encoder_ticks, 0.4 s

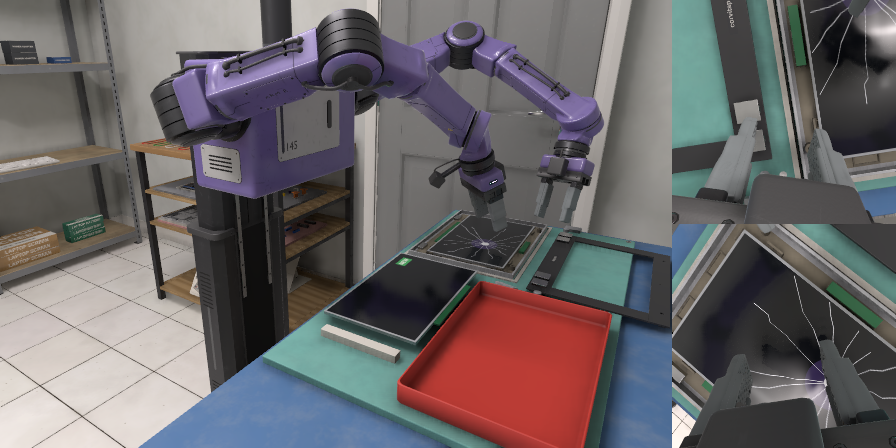R joints 112 -13 60 80 -57 -48 48, 445 212 65, 17 35 -92, 78 -62 -9, 60. L joints 124 44 28 83 -13 -70 -84, 550 300 67, -5 -37 -93, -96 29 -7, 46. Torso joints 714. Base. Camera 738 -746 400, -55 76 -35, 81 59 -1
3323,1898,2736,2962,1403,1506,2596,60,3464,2547,2365,2989,1904,1251,1087,46,714,0,0,2048

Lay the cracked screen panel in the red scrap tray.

3356,1934,2711,2998,1494,1454,2746,60,3516,2593,2356,3094,1789,1263,952,46,714,0,0,2048
